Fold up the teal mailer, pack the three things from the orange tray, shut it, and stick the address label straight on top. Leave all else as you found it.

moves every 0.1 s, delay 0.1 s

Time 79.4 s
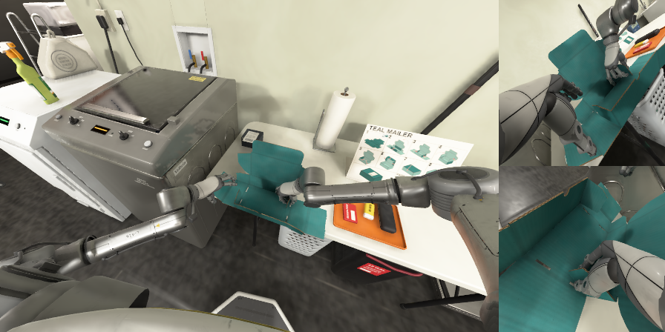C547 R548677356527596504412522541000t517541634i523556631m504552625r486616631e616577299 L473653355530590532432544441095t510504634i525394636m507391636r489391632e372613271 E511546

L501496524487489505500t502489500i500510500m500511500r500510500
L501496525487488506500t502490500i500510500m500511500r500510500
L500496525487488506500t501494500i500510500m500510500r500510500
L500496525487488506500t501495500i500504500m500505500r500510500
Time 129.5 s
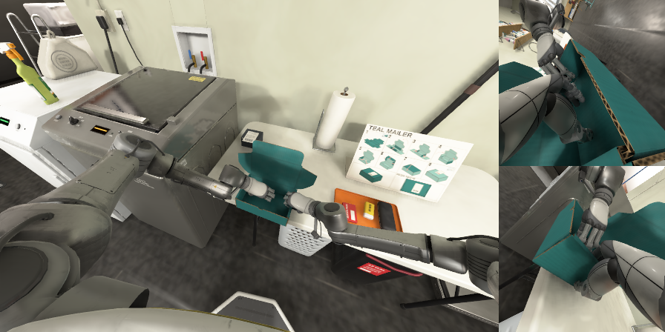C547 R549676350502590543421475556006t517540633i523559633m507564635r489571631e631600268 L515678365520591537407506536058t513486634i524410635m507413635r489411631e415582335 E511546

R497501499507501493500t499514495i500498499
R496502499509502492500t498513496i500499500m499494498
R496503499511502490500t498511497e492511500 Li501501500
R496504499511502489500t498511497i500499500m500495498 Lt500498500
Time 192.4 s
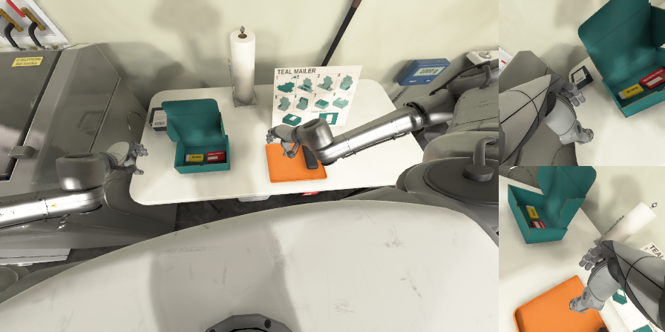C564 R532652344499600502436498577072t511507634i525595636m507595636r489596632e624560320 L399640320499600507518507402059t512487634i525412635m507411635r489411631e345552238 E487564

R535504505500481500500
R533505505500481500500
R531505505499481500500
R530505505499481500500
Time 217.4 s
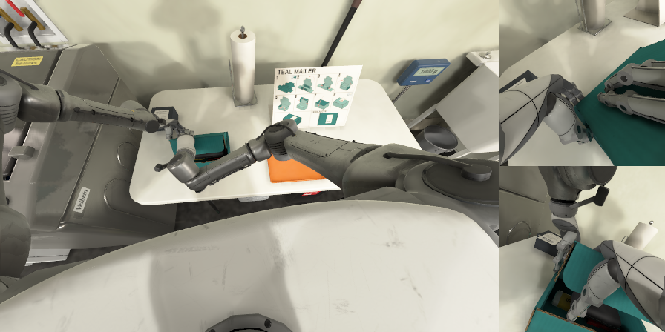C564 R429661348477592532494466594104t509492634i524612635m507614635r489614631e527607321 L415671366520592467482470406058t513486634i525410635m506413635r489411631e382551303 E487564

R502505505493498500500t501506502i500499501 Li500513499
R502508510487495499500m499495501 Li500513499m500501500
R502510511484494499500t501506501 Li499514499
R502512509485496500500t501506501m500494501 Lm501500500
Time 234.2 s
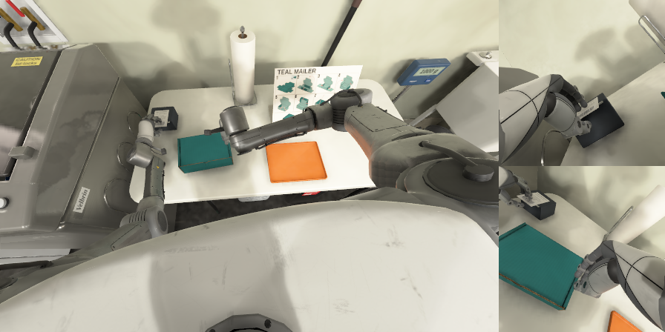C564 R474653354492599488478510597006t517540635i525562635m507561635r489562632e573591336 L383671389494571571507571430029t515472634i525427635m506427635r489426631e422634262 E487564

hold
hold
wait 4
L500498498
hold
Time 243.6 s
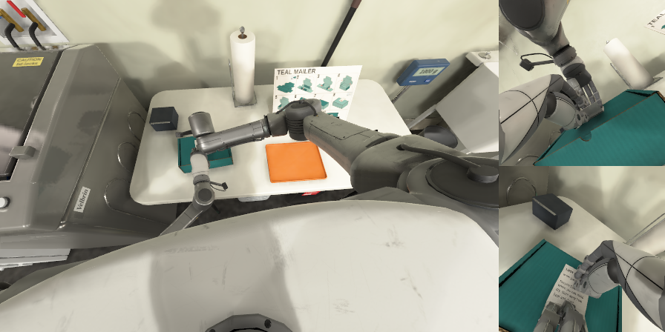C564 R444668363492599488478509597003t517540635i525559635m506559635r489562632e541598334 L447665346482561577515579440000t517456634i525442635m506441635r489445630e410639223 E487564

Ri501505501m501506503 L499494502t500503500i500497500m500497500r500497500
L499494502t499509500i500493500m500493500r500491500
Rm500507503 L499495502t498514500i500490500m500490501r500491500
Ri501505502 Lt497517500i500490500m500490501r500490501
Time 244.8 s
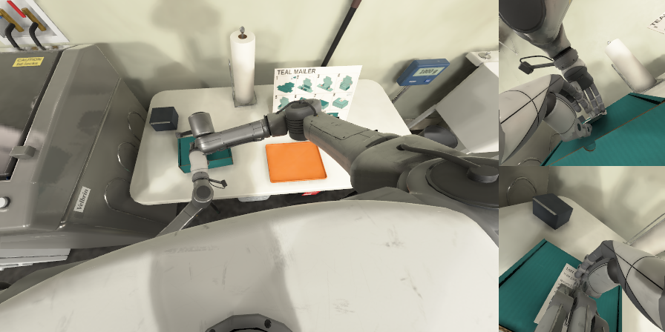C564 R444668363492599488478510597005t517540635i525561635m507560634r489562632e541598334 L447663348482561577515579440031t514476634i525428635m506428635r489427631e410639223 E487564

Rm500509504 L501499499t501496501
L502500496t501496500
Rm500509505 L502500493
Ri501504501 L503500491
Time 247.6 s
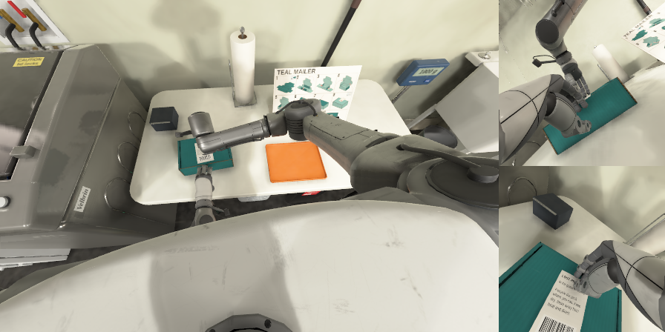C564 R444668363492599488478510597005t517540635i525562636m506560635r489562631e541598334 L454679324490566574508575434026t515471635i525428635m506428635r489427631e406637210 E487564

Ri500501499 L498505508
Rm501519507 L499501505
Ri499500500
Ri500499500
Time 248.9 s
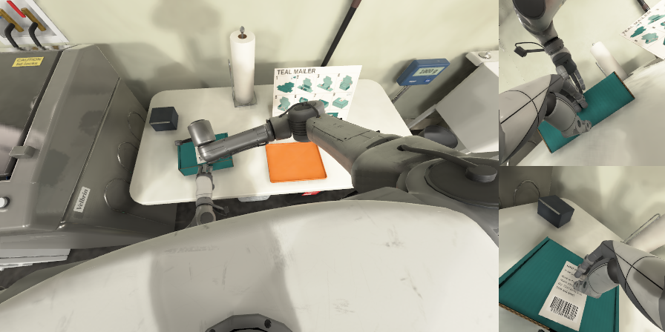C564 R447665352491599492478506597017t517540635i525561635m508585641r489562631e545601332 L454680327490567574508575434026t515471635i525428635m506428635r489427631e405637212 E487564

R508515466495499499500m499485499e505510493
R508515466m498479498e505511492
R507512470m498479497e503511493
R502506479m498476495e499505496
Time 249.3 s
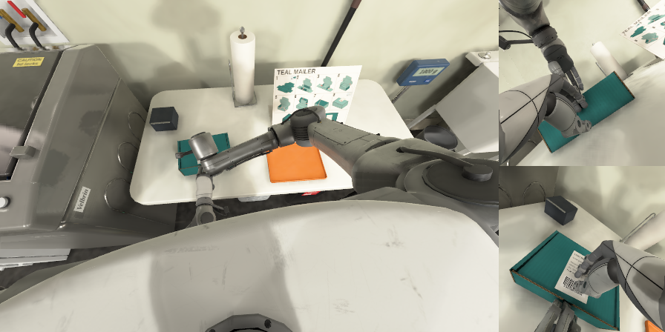C564 R449666341491599493477505597015t517540635i525561635m508580641r489562631e547604330 L454681327491567574508575434026t515471635i525428635m506428635r489427631e406637212 E487564

R496497495m499479493e495498501
R490490512m500489495e491491505
R486491526m500500499e488487507
R483495538m501507501e483486507
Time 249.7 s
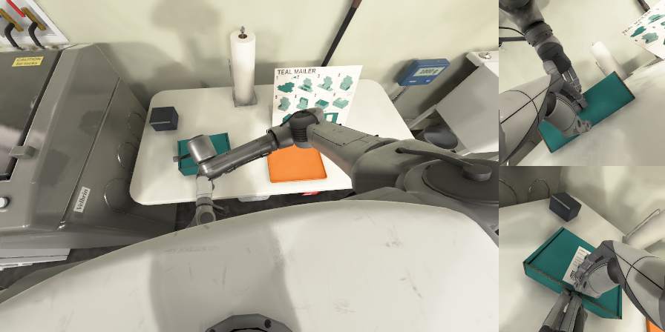C564 R446665341492599489477509597001t517540635i525561635m506553633r489562631e544601331 L454680326491567574508574434026t515471635i525428635m506428635r489427631e406637212 E487564

R482498543e481487506
R485502537m500504501e483491503
R490505525e487495500
R497509510
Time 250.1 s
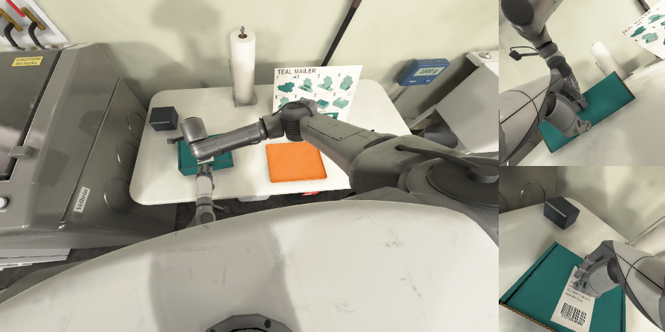C564 R440666356493599487477511597005t517540635i525561635m506561635r489562631e537597332 L454680326491567574508574434026t515471635i525428635m506428635r489427631e406637211 E487564

R501509497
R505506486
R507505477
R508505472
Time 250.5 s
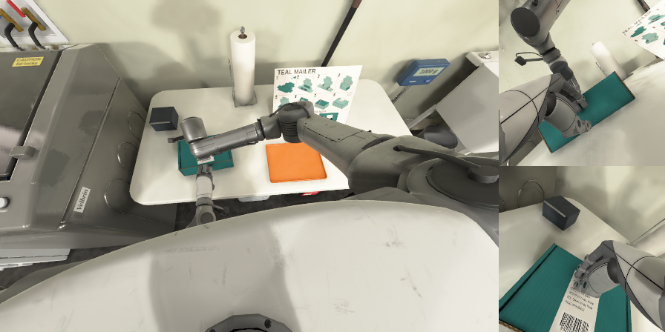C564 R439668356492599488477510597005t517540635i525561635m506560634r489562631e537599332 L454681326491567574508575434026t515471635i525428635m506428635r489427631e406637211 E487564

R508505470m501502501e506509495
R507505470m501502502e505508496
R507505470e504509495
R507505471m500503502e504510494
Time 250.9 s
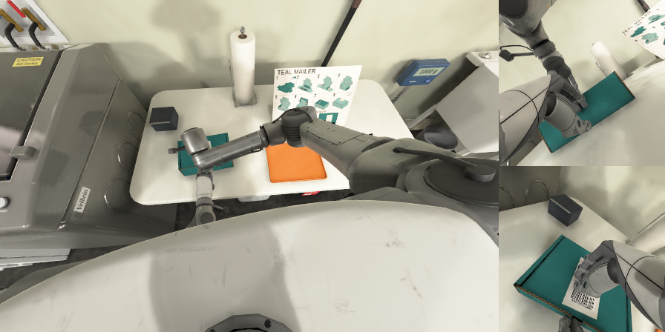C564 R441668345492599489477509597005t517540634i525561635m507560634r489562631e540602330 L454681326491567574508575434026t515471635i525428635m506428635r489427631e406637212 E487564

R507503473e504508494 L501499498
R506497480 L502499494
R504490488m500503502 L503500490
R502484495 L503500488
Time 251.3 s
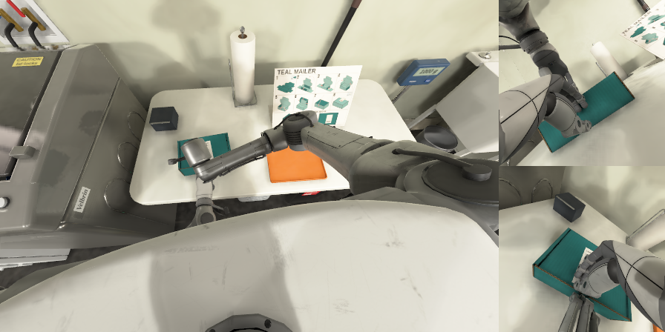C564 R444667335492599488477510597006t517540634i525561635m507563636r489562631e542605328 L454680325491567574508574434026t515471635i525428635m506428635r489427631e406637210 E487564

R501483498m500499500 L503499489
R501489499m500498499 L502499493
hold
R501499499
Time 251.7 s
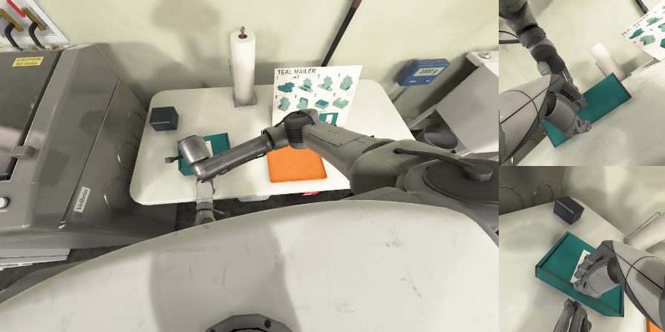C564 R444662334492599488477510597006t517540634i525561635m507562636r489562631e542603330 L455681321491567574508574434026t515471635i525428635m506428635r489427631e406636208 E487564

hold
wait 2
R501499498 L502499499
hold
hold
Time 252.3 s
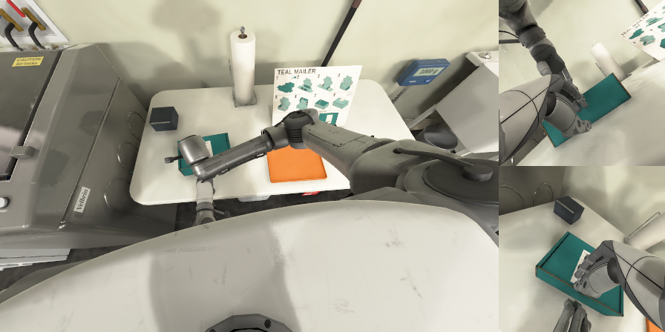C564 R444662334492599488477510597005t517540634i525561635m507562635r489562631e542603329 L455681321491567574508574434026t515471635i525428635m506428635r489427631e406636208 E487564

hold
R507494498t500498500i500502500m500502500r500502500 L496494497t500502500i500498500m500498500r500498500
R515488497t499494500i500506500m500505500r500505500 L489486493t499505500i500494500m500495500r500495500
R526479495t499491500i500509500m500509500r500508500e523492509 L479476488t499508500i500491500m500492500r500492500
R535472493t498489500i500510500m500510500r500510500e530489511 L470467484t498510500i500490500m500490500r500490500
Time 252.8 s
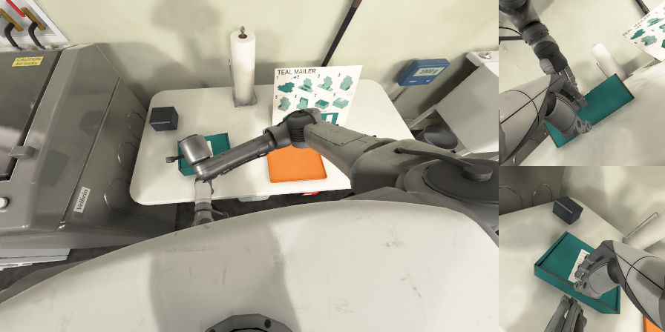C564 R448659333492599488477510597013t516536634i525565635m507565635r489566631e547602331 L452677320491567574508574434033t514474635i525424635m506424635r489424631e402634204 E487564

R541468492t498489500i500511500m500511500r500511500e535488510 L465462482t498511499i500490500m500489500r500489500
R543467491t498489500i500511500m500511500r500511500e537488508 L464461482t498511499i500489500m500489500r500489500
R543467491t498489499i500511500m500511500r500511500e536487507 L465461482t498511500i500489500m500489500r500489500
R540469492t498489499i500510500m500511500r500511500e533487506 L467463483t498511500i500489500m500489500r500490500
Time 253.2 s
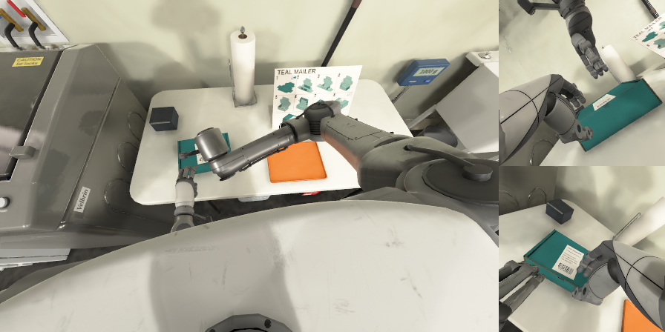C564 R462648330492599488477510597037t514524635i525577635m507577635r489578631e558599334 L439664313491567573508574433057t513486634i525413635m506412635r489411631e391626196 E487564

R532476494t498489500i500510500m500511500r500511500e525489504 L474471487t498511500i500490500m500489500r500490500
R521484496t498489500i500511500m500510500r500511500e516492503 L483480491t498510500i500490500m500490500r500490500
R511492498t498490500i500511500m500510500r500510500 L492490496t498510500i500489500m500490500r500490500
Rt498490500i500511500m500511500r500510500 L498496498t498510499m500490500r500489500
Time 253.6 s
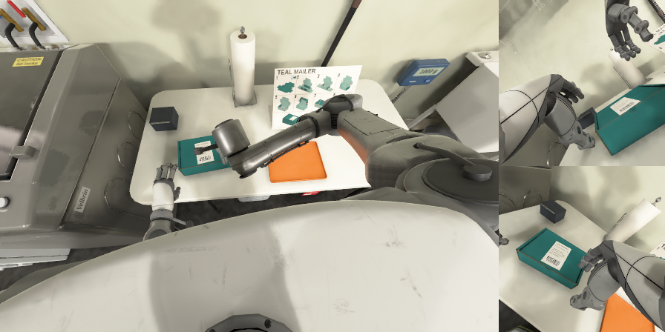C564 R475638328492599488477510597065t512510634i525591635m507591635r489592631e569594336 L428651308491567574508574433085t510500634i525398636m506398636r489398631e381615189 E487564

Rt498490500i500510500m500511500r500511500 Li499496500m500492500
Rt498489500i500510500m500511500r500511500 Li500497499
Rt498490499i500507500m500510500r500509500
Rt499493499m500507500r500507500
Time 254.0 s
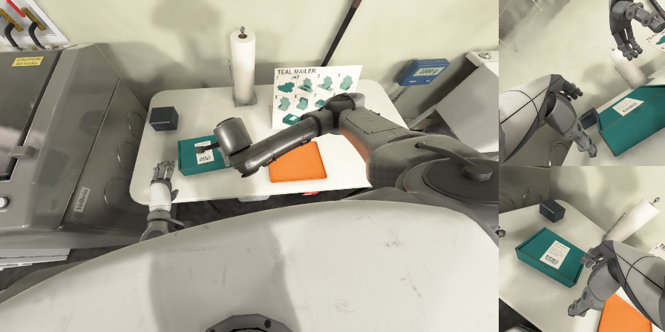C564 R476637328492599488477510597097t509494634i525607636m507607636r488608632e570594336 L427651308491567574508574434104t509510633i525389635m506387636r489387631e380615189 E487564

Ri500504499 Li500499500
hold
hold
Ri500501500
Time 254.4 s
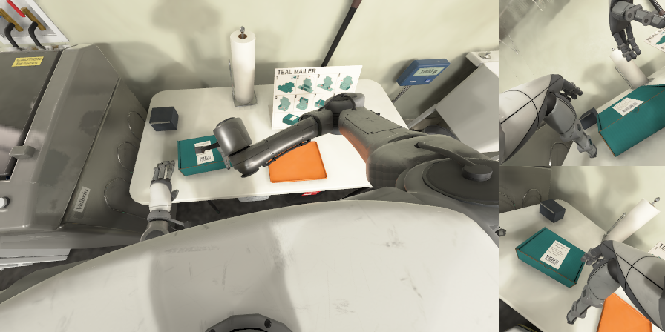C564 R476637328492599488477510597104t509490633i525611635m507612636r488613632e570594336 L427651308491567574508574434104t509510633i525387635m506387636r489387631e380615189 E487564

hold
hold
hold
hold
hold
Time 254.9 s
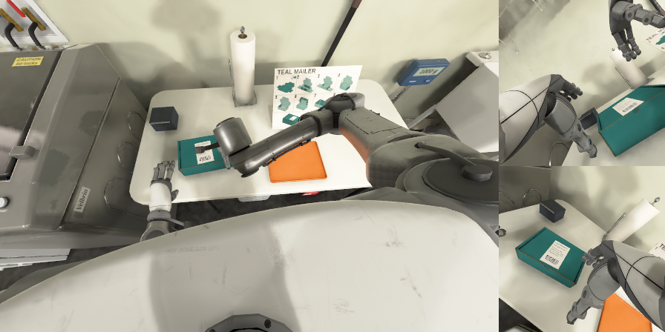C564 R476637328492599488477510597104t509490633i525613635m507612636r488613632e570594336 L427651308491567574508574434104t509510633i525388635m506387636r489387631e380615189 E487564

hold
hold
hold
hold
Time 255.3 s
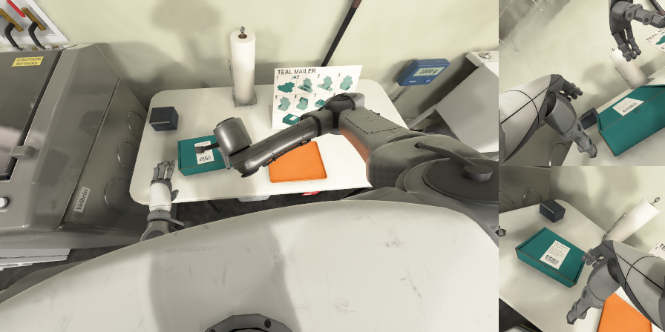C564 R476637328492599488477510597104t509490633i525613635m507612636r488613632e570594336 L427651308491567574508575434104t509510633i525388635m506387636r489387631e380615189 E487564

done
